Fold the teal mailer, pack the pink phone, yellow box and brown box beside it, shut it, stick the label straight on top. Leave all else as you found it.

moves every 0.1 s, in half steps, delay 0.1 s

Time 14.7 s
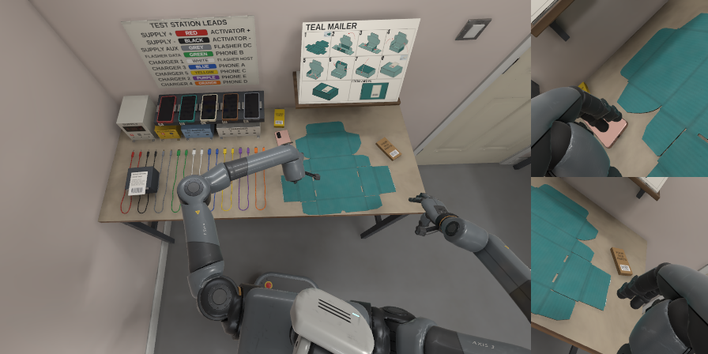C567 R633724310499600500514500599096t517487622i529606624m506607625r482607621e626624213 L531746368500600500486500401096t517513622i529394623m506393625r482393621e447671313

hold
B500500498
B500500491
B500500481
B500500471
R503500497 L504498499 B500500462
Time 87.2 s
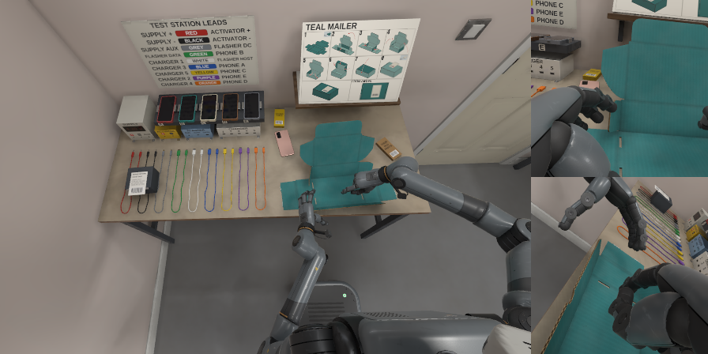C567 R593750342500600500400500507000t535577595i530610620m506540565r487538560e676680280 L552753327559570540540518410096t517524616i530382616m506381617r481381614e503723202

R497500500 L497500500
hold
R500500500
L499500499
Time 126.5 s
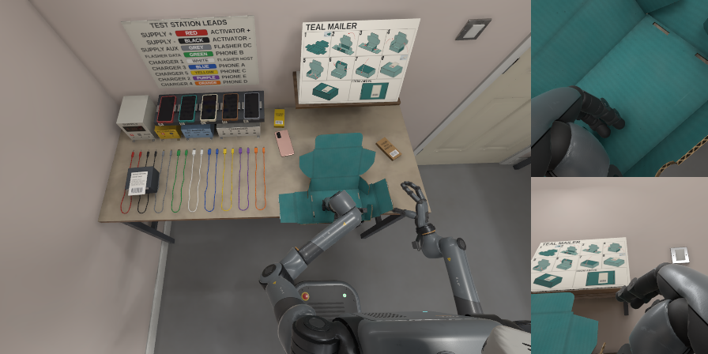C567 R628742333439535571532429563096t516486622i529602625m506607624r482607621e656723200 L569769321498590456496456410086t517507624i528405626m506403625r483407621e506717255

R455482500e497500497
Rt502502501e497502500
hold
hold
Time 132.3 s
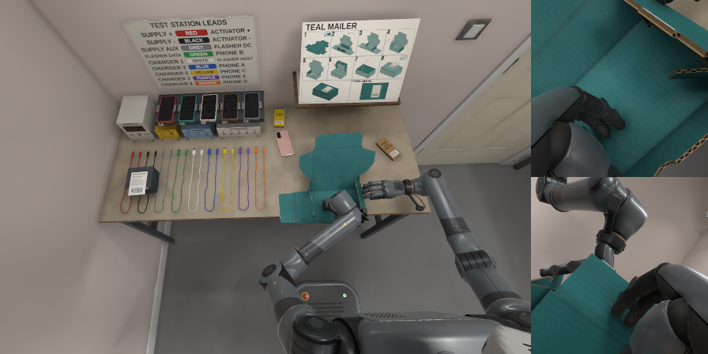C567 R608761339429570497430429497048t517514624i526579624m506578625r485579621e661710265 L569769321498590456495456411084t516506624i528407626m506404625r483407621e506717255

Ri500499500
hold
hold
R511492503 L496508501489500500500
R525482503500500503500 L496506504483500500500
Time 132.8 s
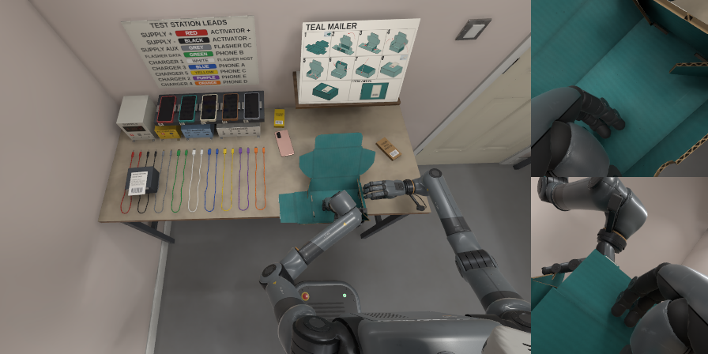C567 R609761339429570497430429497048t517514624i526579624m506578625r485579621e661710265 L569769321498590456495456411084t516506624i528407626m506404625r483407621e506717255

R535480504499500507500i500500501 L497508503487500499500
R535486504500500508500i500501501 Lt500494501r500501500
R520492503 Lm500499500
Ri500501500 Lt500497500i500499500
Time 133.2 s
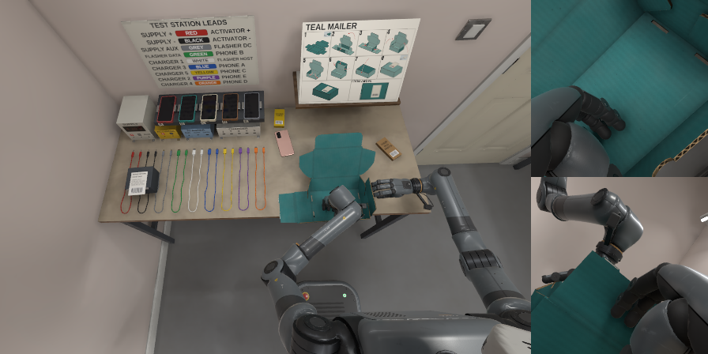C567 R615757340426567497433426497047t517514624i526577625m506578625r485579621e663709266 L569768322498586450495450414080t517503625i528407626m506405625r483407621e508716257

Lt500499500i500498500m500499500
R500502500 Lm500498500
Lt500501499i500497499
Li500498500
hold
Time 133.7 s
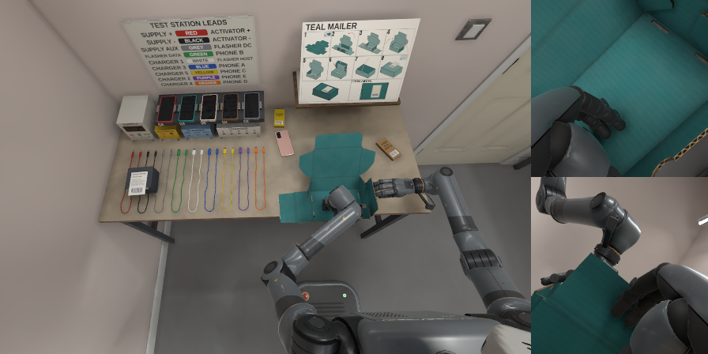C567 R616757340426567497433426497047t517515624i526578625m506578625r485579621e664708266 L569768322498587450495450414080t517502624i528407626m506405625r483408621e508716257

Lm500499500
L497508497496500501500
Li500498499
Li500499500
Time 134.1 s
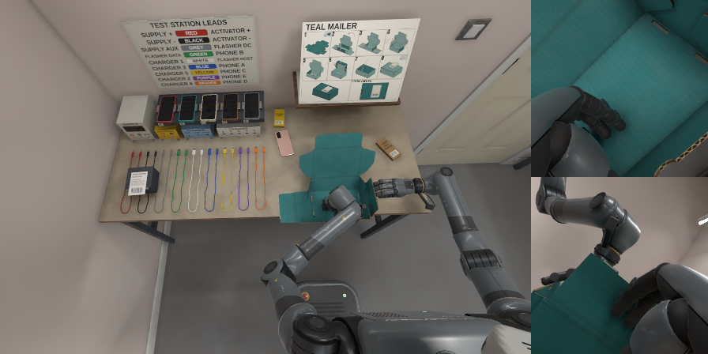C567 R616757340426567497433426497047t517515624i526578625m506578625r485579621e664708266 L569768322498586450495450414080t517503623i528408626m506405625r483408621e508716257

Li500499500
hold
hold
L499508499490498502500
L497506500483498500500
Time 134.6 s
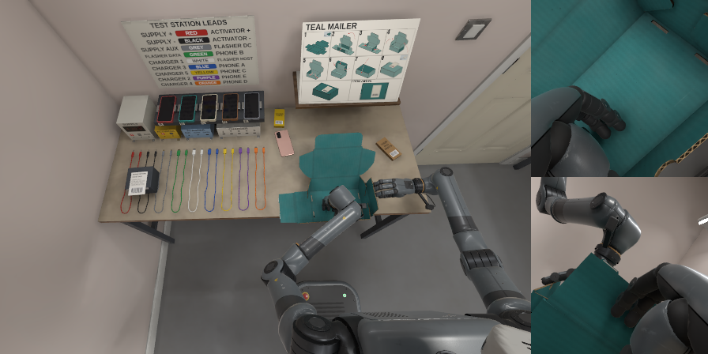C567 R616757340426567497433426497047t517515624i526578625m506578625r485579621e664708266 L569768322498586450495450414080t517503623i528408626m506405625r483408621e508716258

L497506503483500500500
L497506503483500500500
L497506500486500500500
R499500501 L497506497489500500500
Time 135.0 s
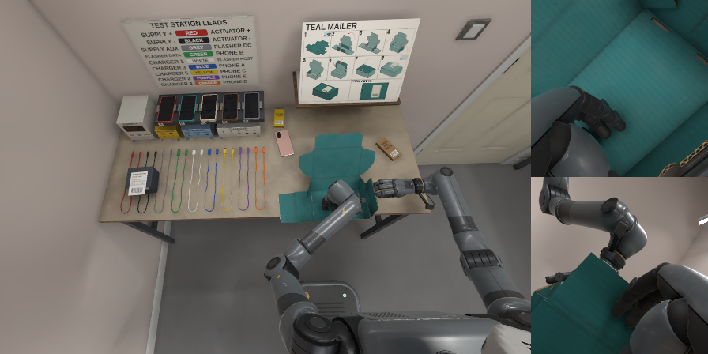C567 R616757340426567497433426497047t517515624i526578625m506578625r485579621e664708266 L569767323499581442495442419080t517503623i528408626m506405625r483408621e511715261

Li500499500
hold
hold
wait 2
R524504501500500494500m500501500
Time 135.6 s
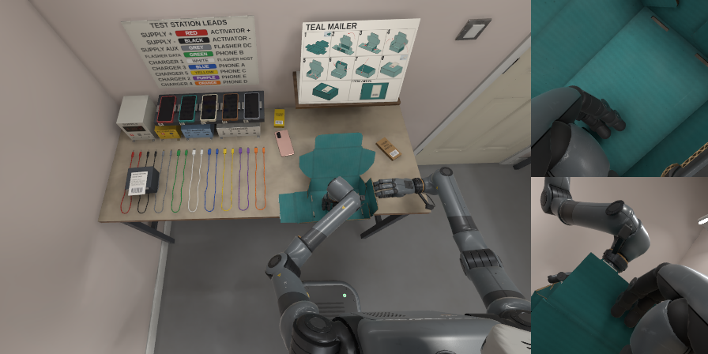C567 R616757340426567497433426497047t517515624i526578625m506578625r485579621e664708266 L569767323499579439495439421081t517503623i528408626m506404625r483408621e512714262

R554508502500500489500
R575514504500500489500
R582520505501500490500
R574520502500502492500 Lm500499500
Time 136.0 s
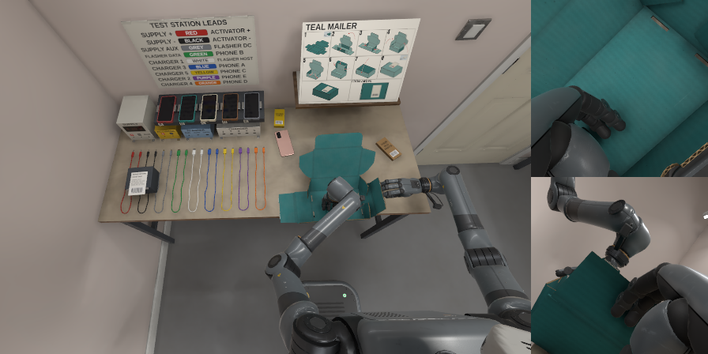C567 R626759340430571497429430497048t517515624i526578625m506579625r485579621e666706268 L569767323499579439495439421081t517503623i528408626m506404625r483408621e512714262

R558518495500502492500
R534514474500506492500e541512459
R511510455500510494500m500499500e557536410
R501510439499510499500e551540396
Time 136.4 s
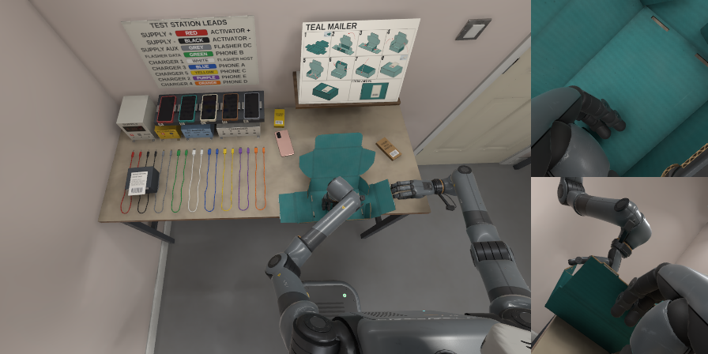C567 R639763339434575499425434499048t517515624i526578625m506579625r485579621e670702268 L569767323499579439495439421080t517504623i528408626m506405625r483408621e512714262

R496508426499514499500e546536379 Le497498506
R491512407500520497500e544530355
R485512393500522497500e535518344
R479512390500524497500e524508347
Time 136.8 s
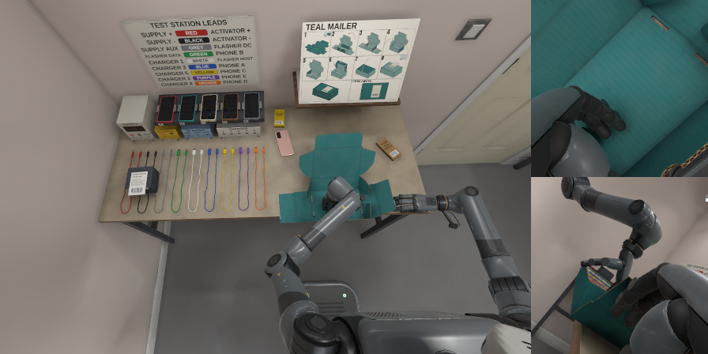C567 R638765323437577506423436508047t517515624i526578625m506578625r485579621e681710242 L569767323499579439495439421081t517504623i528408626m506405625r483408621e511713263

R465508410500526497500
R448508430499524496500
R427512448497524497500
R409518461499522496500
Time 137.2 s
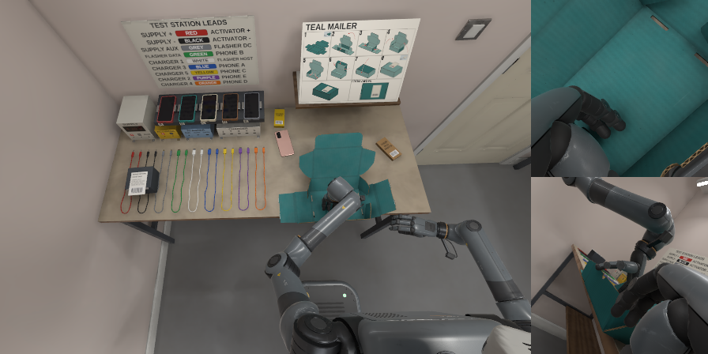C567 R632767303442580518424440523047t517515624i526578625m506578625r485579621e684710212 L569767323499579439495439421081t517503623i528408626m506404624r483408621e511714263

R401518473499518496500
R402518480499514496500
R417514499499510499500e483512500
R435508520
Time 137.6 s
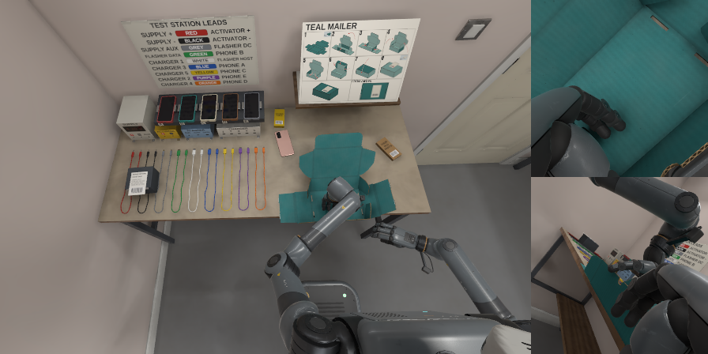C567 R612771297448582524426443534047t517515624i526578625m506578625r485579621e678712202 L569767323499579439495439421081t517503623i528408626m506404624r483408621e511714263

R461502534
R483498534
R495496528
R497498520
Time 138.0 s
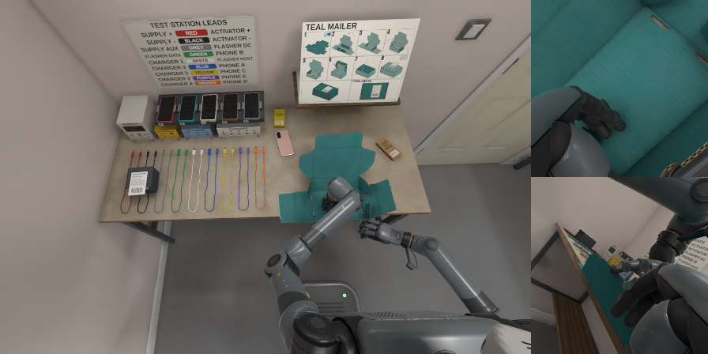C567 R602771303448582525426443536047t517515624i526578625m506578625r485579621e676715208 L569767323499579439495439421080t517503623i528408626m506405625r483408621e511714263

R499498513
Lm500499500
hold
hold
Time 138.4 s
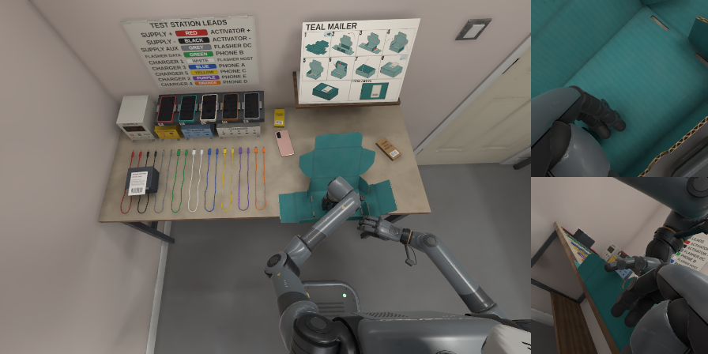C567 R602771306448582525426443536047t517515624i526578625m506578625r485578621e676716210 L569767323499579439495439421080t517503623i528408626m506405625r483408621e511714263

hold
Lt500496500
Rr500502500
Lt501496501
Lt501495500
Lt501496500
Rr500502500
Lt500497500
hold
Rr500502500
Lt500498500
hold
Rr500502500 Li500499500
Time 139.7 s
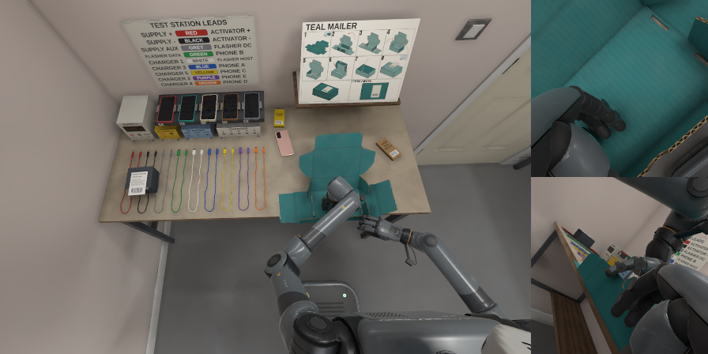C567 R602771306448582525426443536047t517515624i526578625m506578625r485578621e676716210 L569767323499579439495439421070t518492624i528408626m506405625r483408621e511714263

R500500497 Lt500499500
R512502476
R528502457
R553500468500496500500 Lm500499500
R575494492500490503500r500499500 Li500499500
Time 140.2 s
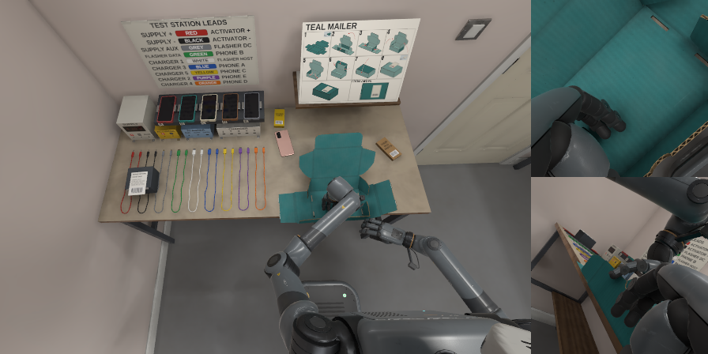C567 R605771301448582525426443536047t517515624i526578625m506578625r484580621e677714206 L569767323499579439495439421069t518492624i528409626m506405624r483408621e511714263

R593490510501486504500
R601490517503482506500
R595490520501480504500r500499500
R585490530500478503500
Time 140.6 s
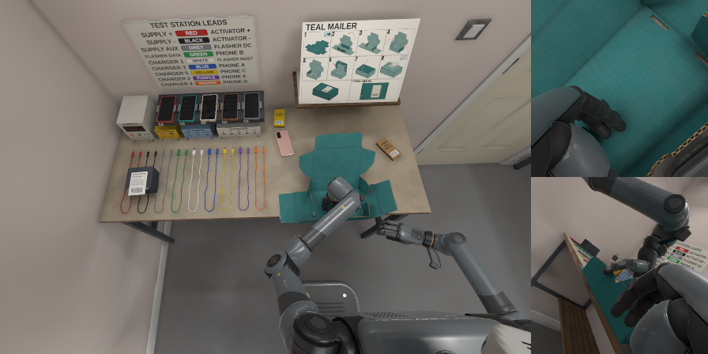C567 R624769301444580521425440528047t517514624i526578625m506578625r485579621e681711207 L569767323499579439495439421069t518493624i528409626m506405624r483408621e511714263

R563490556500474503500
R545488586500474500500
R526488602499476499500e496490641
R517486609499476499500 Lt500498500
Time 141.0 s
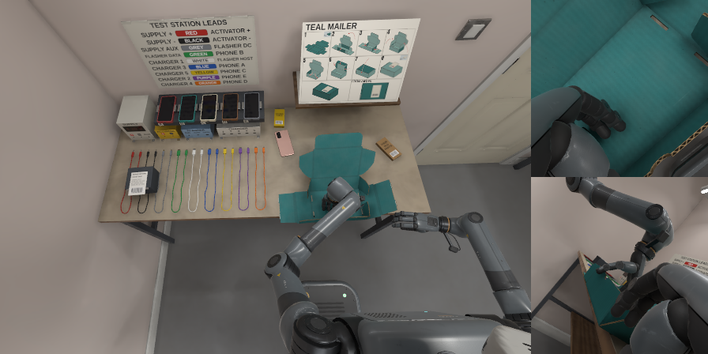C567 R638767311439579512423438514047t517514624i526578625m506578625r485579621e684711226 L569767323499579439495439421069t518492624i528408626m506405624r483408621e511714263

R509484605499478499500
R502484600500482497500
R499488581500486497500
R493490555500490500500 Lt500497500
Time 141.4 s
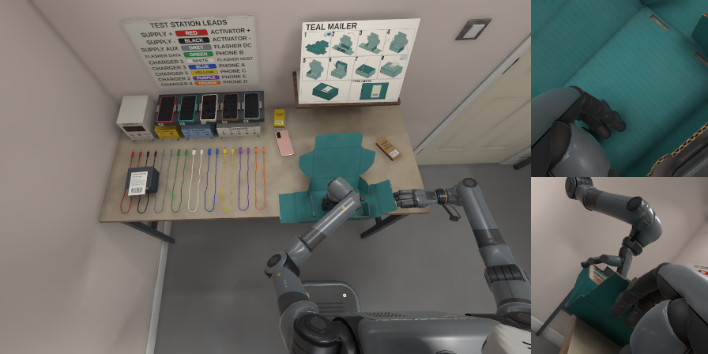C567 R640764333438578501422438501047t517514624i526578625m506578625r485579621e676706258 L569767323499579439495439421069t518492624i528409626m506405624r483408621e511714263

R469490529
R438486509500500503500
R425484496499500507500
R431480496500500511500
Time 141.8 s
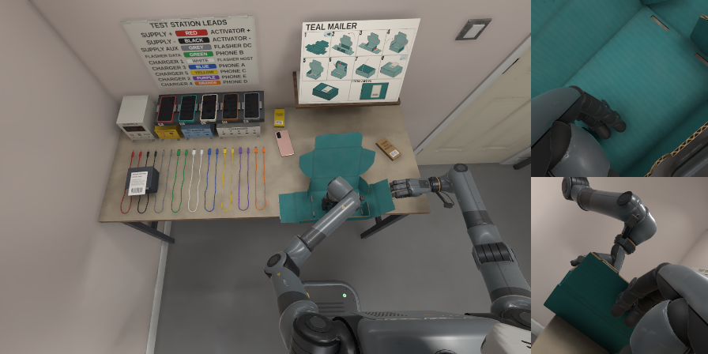C567 R633762341437578498422437497047t517514624i526578625m506578625r485579621e670703268 L569767323499579439495439421068t518492624i528409627m506405624r483408621e511714263

R436482499500500514500
R441484501499500516500m500501500e489512494
R462490499499500513500
R484496499
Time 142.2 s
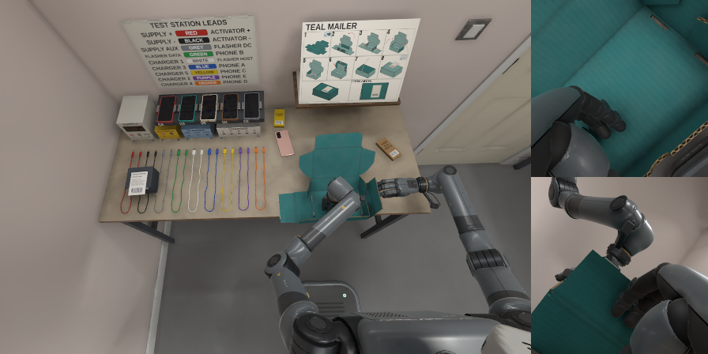C567 R619757340430571497429430497047t517514624i526578625m506578625r485579621e667707265 L569767323499579439495439421068t518491624i528409626m506405624r483408621e511714263

hold
hold
Rm500501500
hold
R500500500
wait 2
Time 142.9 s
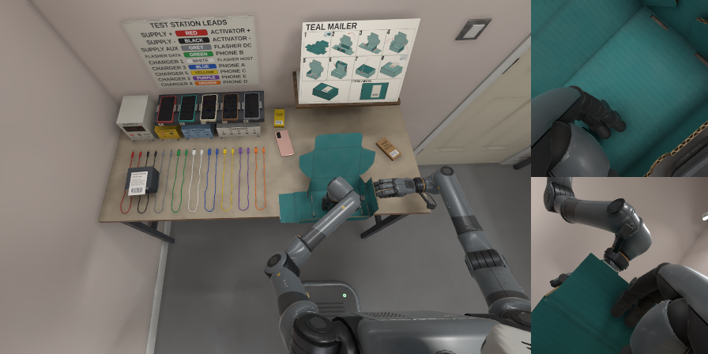C567 R617757340428569497431428497048t517514624i526578625m506579625r485579621e667707265 L569767323499579439495439421068t518491624i528409626m506405624r483408621e511714263

R486494500500500503500
R472490500500500506500
R465494499500500506500
R465502499
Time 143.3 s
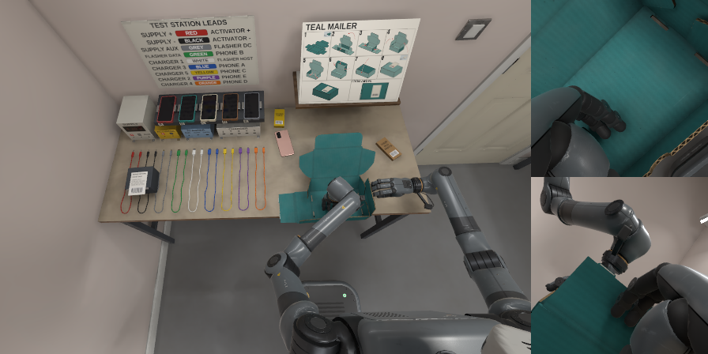C567 R613755339426567497433426497047t517514624i526578625m506579625r485579621e666708265 L569767323499579439495439421068t518491624i528409626m506405624r483408621e511714263

R465510499
R466516500500500497500i500502500
R469522500500500494500i500503500m500499500
R472524500500500492500
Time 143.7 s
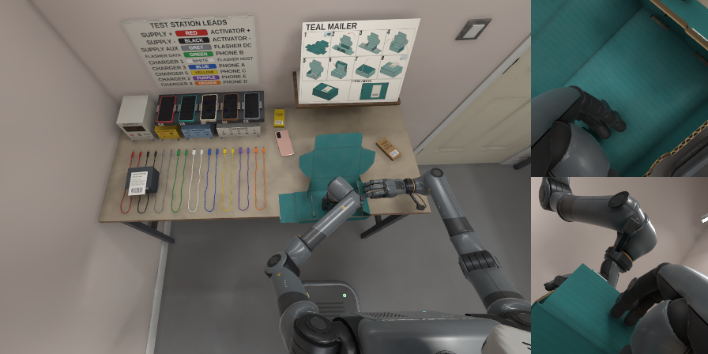C567 R606757339426568497432426497047t517515624i526576625m506579625r485579621e663710264 L569767323499579439495439421068t518491624i528409626m506405624r483408621e511714263

R480518500500500492500i500504500
hold
Ri500499500m500502501
hold
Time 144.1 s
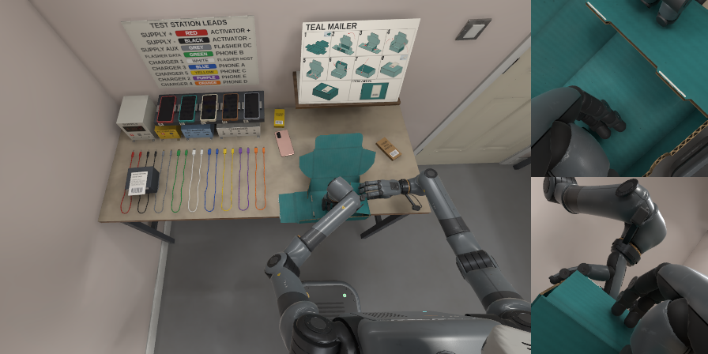C567 R603760339429570497430429497047t517514624i526579625m506577624r485579621e662710265 L569767323499579439495439421068t518491624i528409626m506405624r483408621e511714263

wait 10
L497496497t500499500
R496506501 L497484497t499500500i500499500m500501500
R497506500 L499472499500500500500t500504500i500498500m500498500r500498500
L500466500504498499500t500513500i501491499m500494500r499493500
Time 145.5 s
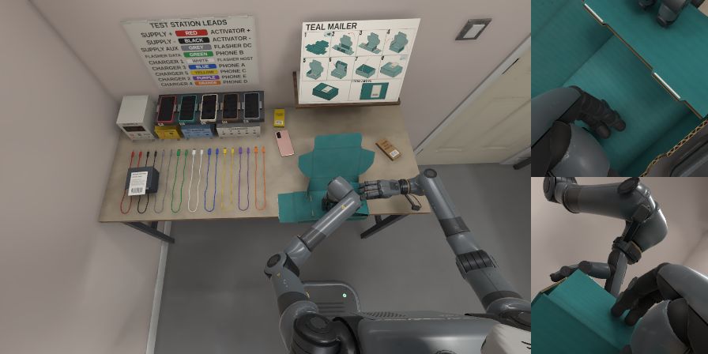C567 R603760339429570497430429497048t517514624i526578625m506580625r485579621e662710265 L569766322499579438495438422068t518491624i528408626m506404624r483408621e511714263

L494462500514494494500t500518499i502485495m500488500r499488500
L489460497524492490500t499519497i502481492m500485497r499486498
R499504499 L483462497528490486500t499518494i502479489m500484493r498485495
L480466497528488483500t500519492i502480487m500484490r499487494
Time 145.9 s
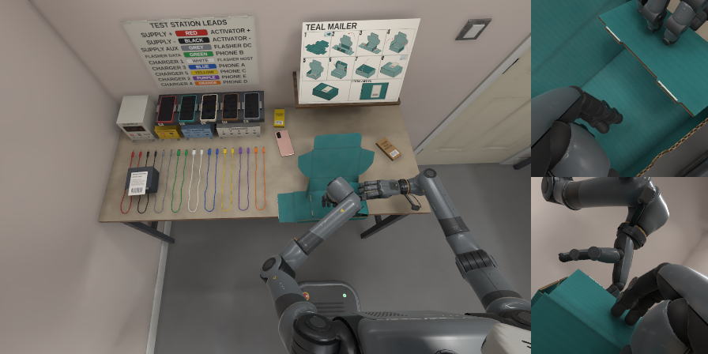C567 R603760339429570497430429497049t517514624i526579625m506581625r485579621e661710265 L568758322504585447496447415096t517508623i529395624m506393624r482396621e506715259

L476472496527490481500t500518491i502482486m500484488r498482488
L470478496527492479500t500517488i501488489m500487490r498482487
L459482493525494477500i501494494m500491493
Rm500498500 L448484491524494476500i500498497
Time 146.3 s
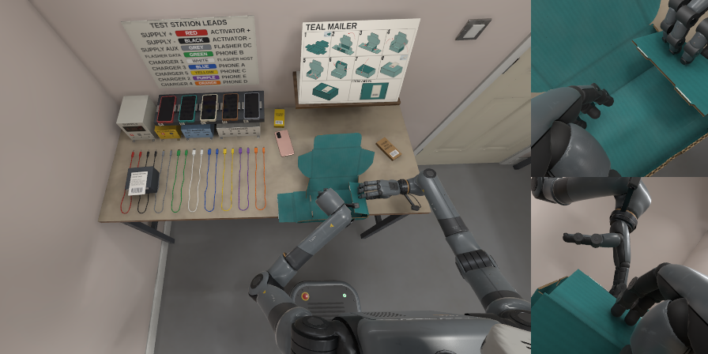C567 R603760339429570497430429497049t517514624i526579625m506581625r485579621e661710265 L564751322520592466496467406096t517531612i532372609m506373611r480375609e497718246

L436488488525494474500t500502498i500500499
L433494488525494474500r500500499
L436502491525496474500
Rm500499500 L442510493525494474500
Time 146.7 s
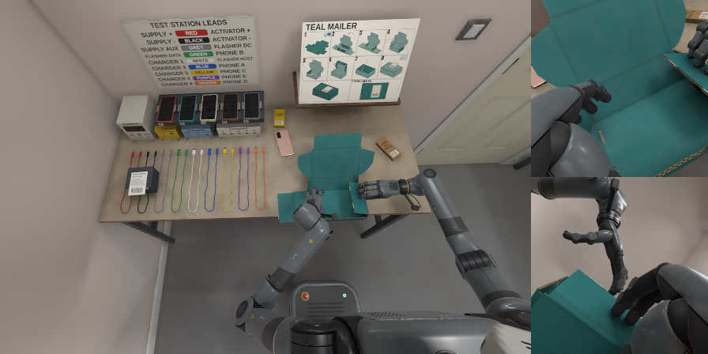C567 R603760339429570497430429497049t517515624i526578625m506580625r485579621e661710265 L552748321538591485496486401096t517537607i532370606m506369608r480369604e487717227

L455516500524494476500
L468520507524492476500
L479524510521490476500
L487530510521486476500
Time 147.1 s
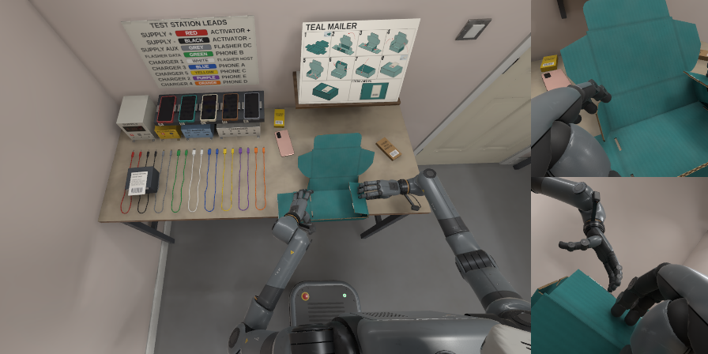C567 R603760339429570497430429497049t517515624i526578625m506581625r485579621e661710265 L542751321554584503499505400096t517537607i532370606m506369608r480370604e484716211

L494536509522484474500
L499536507520484477500
L501524504511490486500
hold
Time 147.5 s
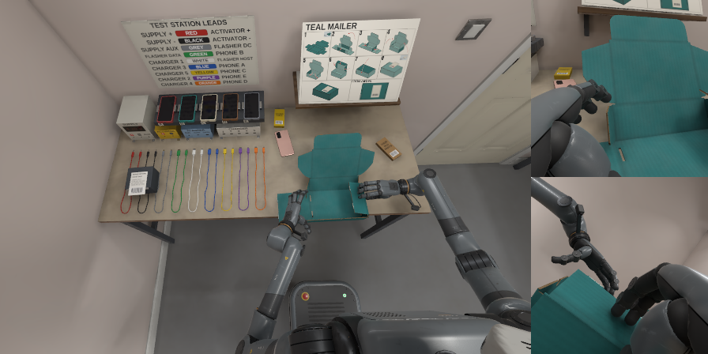C567 R603760339429570497430429497049t517515624i526579625m506581625r485579621e661710265 L541757324567571522511520403096t517537607i532370606m506369608r480370604e489717204

hold
hold
Li500501501m500501501r500501501
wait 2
Lm500501501
Li500501501r500501501
hold
Lm500501501
